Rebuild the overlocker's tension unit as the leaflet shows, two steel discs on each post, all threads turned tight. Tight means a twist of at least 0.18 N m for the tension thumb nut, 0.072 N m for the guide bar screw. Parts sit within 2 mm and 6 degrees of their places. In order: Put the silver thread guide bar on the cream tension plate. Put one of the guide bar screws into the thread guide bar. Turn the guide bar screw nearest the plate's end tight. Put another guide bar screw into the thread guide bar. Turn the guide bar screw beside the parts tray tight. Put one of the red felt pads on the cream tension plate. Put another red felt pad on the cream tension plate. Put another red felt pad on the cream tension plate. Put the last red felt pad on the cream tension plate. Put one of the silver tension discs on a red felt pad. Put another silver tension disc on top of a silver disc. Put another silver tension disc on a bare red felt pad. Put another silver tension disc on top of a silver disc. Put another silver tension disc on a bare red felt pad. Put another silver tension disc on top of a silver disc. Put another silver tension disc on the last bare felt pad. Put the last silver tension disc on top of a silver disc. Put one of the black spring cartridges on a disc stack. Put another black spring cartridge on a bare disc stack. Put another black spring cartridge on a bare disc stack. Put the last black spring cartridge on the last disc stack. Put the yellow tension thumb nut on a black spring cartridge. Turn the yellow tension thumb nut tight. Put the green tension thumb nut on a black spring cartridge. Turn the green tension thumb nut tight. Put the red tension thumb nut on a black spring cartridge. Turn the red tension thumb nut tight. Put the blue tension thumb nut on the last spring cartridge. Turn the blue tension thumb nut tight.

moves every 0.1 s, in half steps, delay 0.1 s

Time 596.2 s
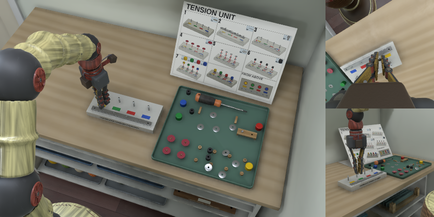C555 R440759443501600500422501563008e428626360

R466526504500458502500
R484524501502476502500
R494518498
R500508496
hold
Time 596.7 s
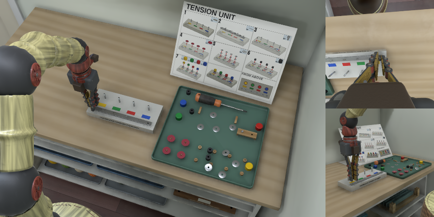C555 R431766445500600500406500534008e425628364

Re501500516
hold
hold
hold
hold
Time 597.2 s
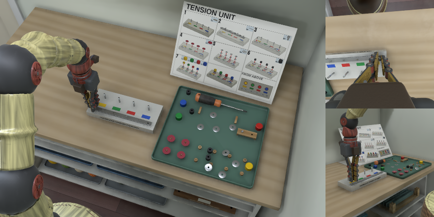C555 R431766445500600500406500534008e425628365

R502496496
R504496496
hold
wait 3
R500500496
R500502496
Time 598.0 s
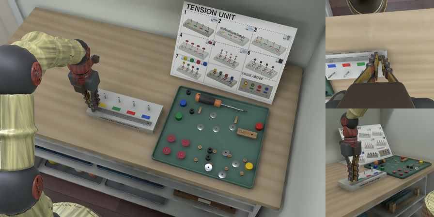C555 R431766445500600500406500534008e425628365

R500502496
R500502498
R500502498
R500502498
R500502498500500500500
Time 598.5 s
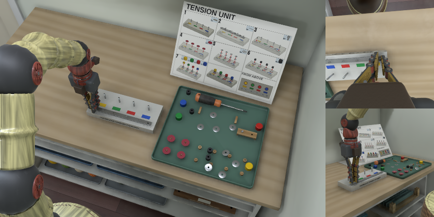C555 R431768444500600500406500534008e425629365

R500502496
R502502498
R502502498
hold
R502496498
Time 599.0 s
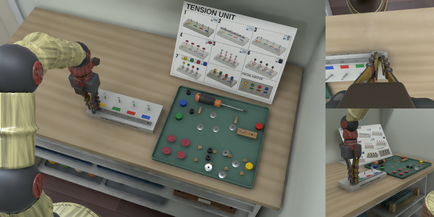C555 R431769444500600500406500534008e425629366

hold
hold
hold
hold
hold
R500496498500548500500
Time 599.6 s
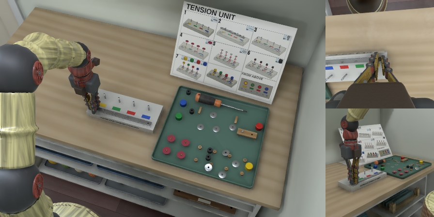C555 R431770444500600500406500534008e425629366

R498496500500596500500
R498498502500612498500
R498498504500614498500
R500498504500614500500
R502498504500614500500
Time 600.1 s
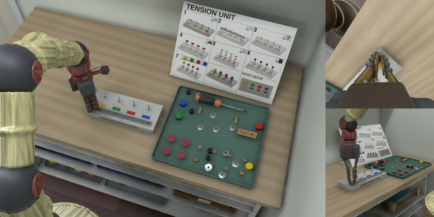C555 R430770446500600500466500594008e425630367

R504498504500616500500
R506498504500616500500
R506498504500614500500
R508498501500614500500
R510498501500614500500
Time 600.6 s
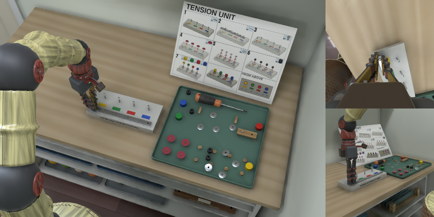C555 R430770447500600500567500575008e425630368

R510498499498614498500
R510498497498614498500
R510498497500614498500
R510498495500614500500
R510498493500614500500
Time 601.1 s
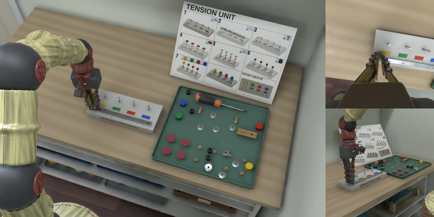C555 R432770448500600500597500478008e426631369

R509498491500614498500
R507498491498614498500
R505498490498614498500
R505498490500614498500
R503498488500614498500
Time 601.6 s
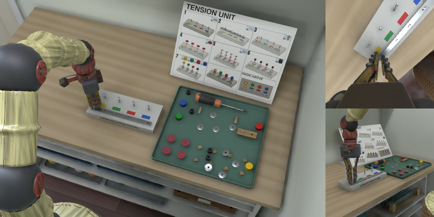C555 R433770447500600500527500404008e427630368

R501498490500608500507
R501498492500568500500
hold
hold
hold
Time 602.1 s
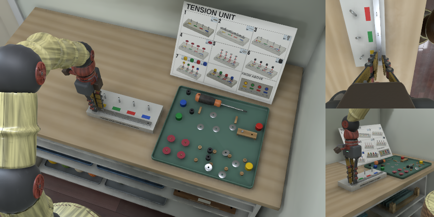C555 R434770445500600501466500406015e427630367

hold
hold
hold
R500496500500454500500
R500496502500408500500
R500498504500392500500
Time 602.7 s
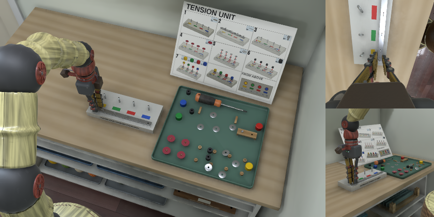C555 R434770446500600500490500401015e426630367

R498498504500392500500
R496496504500392500500
R496494504502392500500
R496496502502392500500
R494496500500392500500
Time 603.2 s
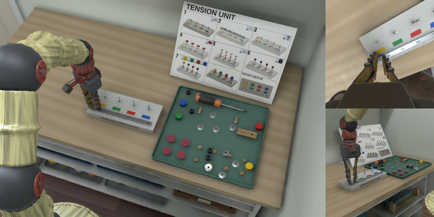C555 R433770448500600500579500439015e426631368

R494498498500390500500
R494496498500390500500
R494496496500392500500
R496496496500392500500
R496496494500392502500
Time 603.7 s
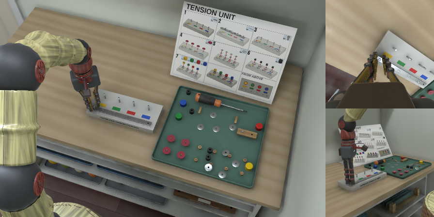C555 R431770448500600500593500537015e425631368

R496496494502392502500
R497498492502392500500
R497498492502390500500
R497496492500390500500
R499496492500392500500
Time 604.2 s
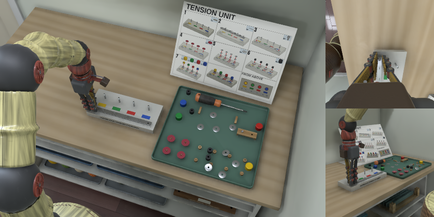C555 R430770447500600500516500599015e425630368

R501496492502392500500
R503496492502392500500
R503496492500392500500
R504496494500400500491
R504496496502438500500
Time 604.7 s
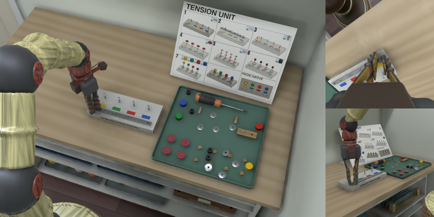C555 R431770445500600499424500566015e425630367

R502496498502488500500
R498496498500546500500
R496496500498588500500
R496496504500606500500
R498496504500608500500
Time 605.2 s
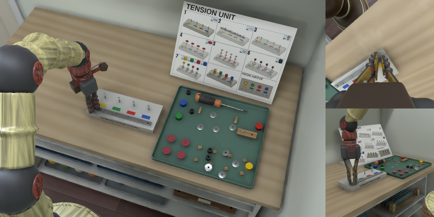C555 R430770445500600499445501583008e425630367

R500496504500608500500
R502496504500610500500
R502496504500610500500
R504496504500608500500
R506496504500608500500
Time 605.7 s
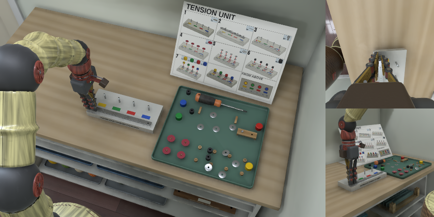C555 R430770447500600499543501590008e425631368

R506498502500608500500
R506498502500608498500
R508498499500608498500
R508498497500608500500
R508498495500608500500
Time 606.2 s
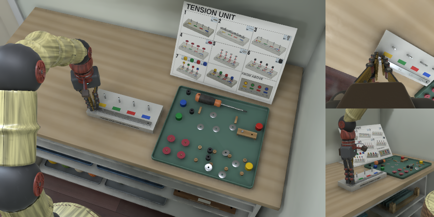C555 R432770448500600500599500510008e426631369

R508498495500608498500
R506498494500610498500
R505498492500610500500
R505498492500608500500
R503498492500608500500
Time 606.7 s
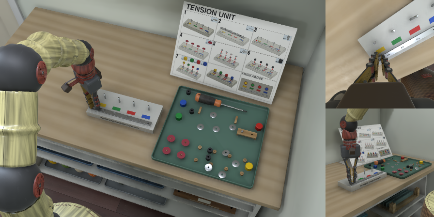C555 R433770447499600500560500420008e426631368

R501498490500608500500
R499498490498608500500
R499498492498600500507
R500498494500562498500
R500498496500522498500
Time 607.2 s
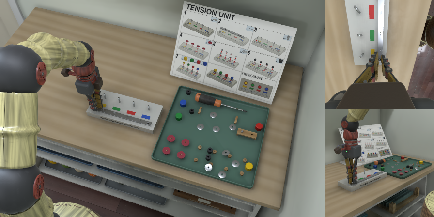C555 R433770446500600500469500405008e427630367

hold
hold
hold
hold
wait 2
R500496500500454500500
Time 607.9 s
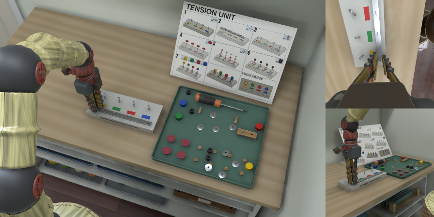C555 R433770446500600500465500406015e426630367

R500496502500408502500
R500496504502392502500
R500496504502392500500
R498496502500392500500
R496496502500390500500
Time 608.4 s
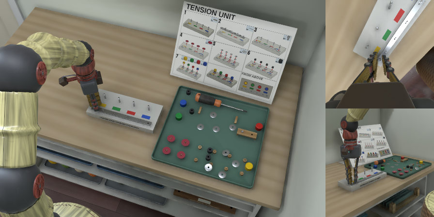C555 R433770447500600500538500408015e426631367

R496496502502390500500
R496496500502392500500
R496496500500392500500
R494496498500390500500
R494496498500390500500
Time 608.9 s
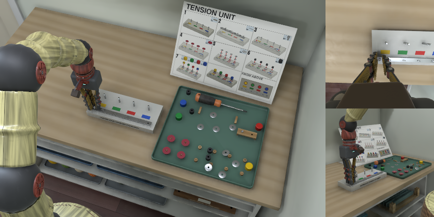C555 R432770448500600500599500485015e426631368

R496496496502392500500
R496498494502392500500
R495498492500392500500
R495496492500392500500
R497496492500392500500
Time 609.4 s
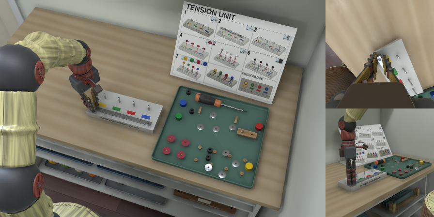C555 R431770447500600500564500577015e425631368

R499496492502390500500
R499496492502390500500
R501496490500392500500
R501498492500392500500
R503498492500392500500
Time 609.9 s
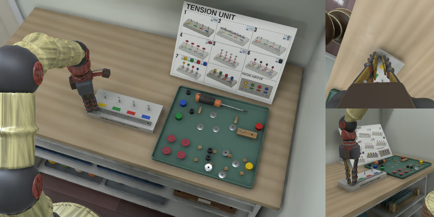C555 R430770446500600500466500594015e425630367

R504496494500400500491
R504496496500440500500
R502496496500488500500
R498496498500544500500
R496496500500588500500
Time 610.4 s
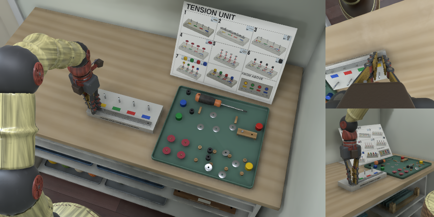C555 R431770445500600499416501554015e425630366

R496498502500606500500
R498498504502608500500
R498498504500608500500
R500498504500608500500
R502498504500610500500
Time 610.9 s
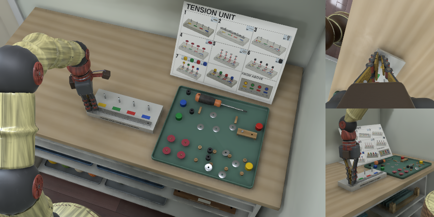C555 R430770446500600499493501600008e425631367

R504498504502610500500
R504498504502608500500
R506498504500608500500
R506498502500608500500
R506498500500608500500
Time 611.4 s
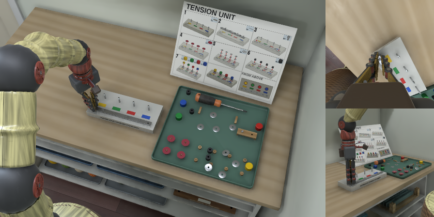C555 R431770448500600499582500557008e425631368

R508498499502608500500
R508498497502608500500
R508498495500608500500
R506498496500610500500
R506498494500610498500
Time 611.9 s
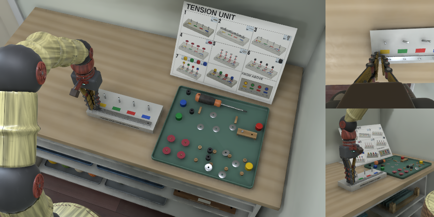C555 R432770448499600500591500459008e426631368

R503498492500608498500
R503498492500608500500
R501498492500608500500
R501498492500608500500
R499498492500600500507
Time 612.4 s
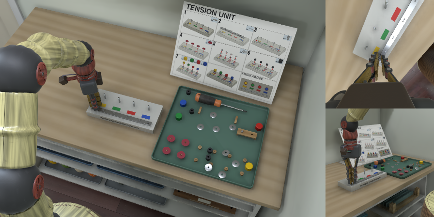C555 R433770446500600500512500401008e426631367

R500498494500562500500
R500498496500522500500
hold
hold
hold
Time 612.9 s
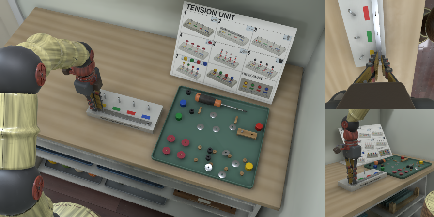C555 R433770446500600500464500407009e426631367

hold
hold
hold
R500496500500454500500
R502496502500408500500
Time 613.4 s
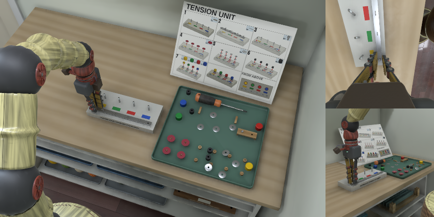C555 R433770446500600500464500407015e426631367

R500496504500392500500
R500496504502390500500
R498496504502390500500
R498496502500390500500
R496496502500390500500
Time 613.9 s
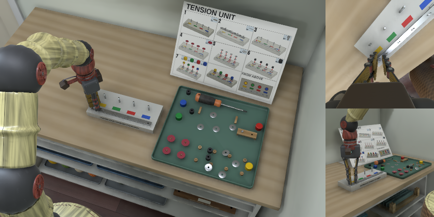C555 R433770447500600500556500417015e426631367

R494496500502392500500
R494498498502392500500
R494498498500390500500
R496496498500390500500
R496496496500392500500
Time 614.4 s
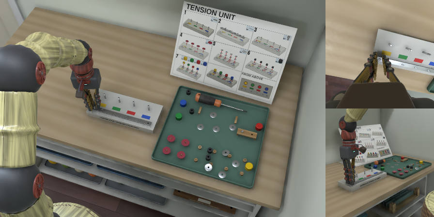C555 R432770448500600500600500506015e426631368

R496496494500392500500
R495496492500390500500
R495498492502390500500
R497498492502392500500
R499496492500392500500
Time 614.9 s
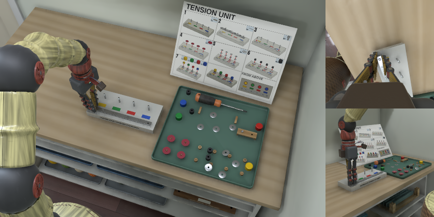C555 R430770447500600500546500589015e425631368

R501496492500390500500
R501496492500390500500
R501496492502392500500
R501496492502392502500
R504496494500398500492
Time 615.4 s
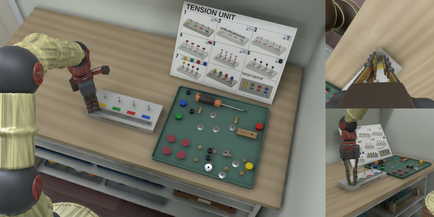C555 R430770446500600500456501590015e425631366

R504496496500438500500
R502498498500488500500
R498498498500546500500
R496496500500588500500
R496496502500606500500
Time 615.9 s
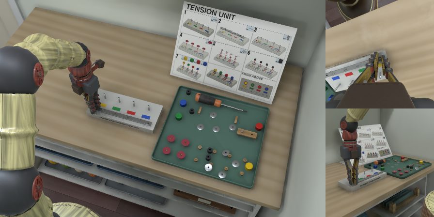C555 R431770445500600500423500563008e425631366

R496496504500610500500
R498496504500610500497
R500496504500608500500
R500496504500608500500
R502496504500608500500
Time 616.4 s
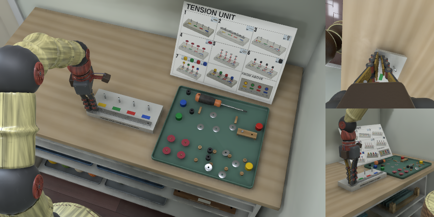C555 R430770446500600499503501600008e425631367

R504496504502608500500
R504496504502610500500
R506496502500610500500
R506496502500608500500
R506496500502608500500
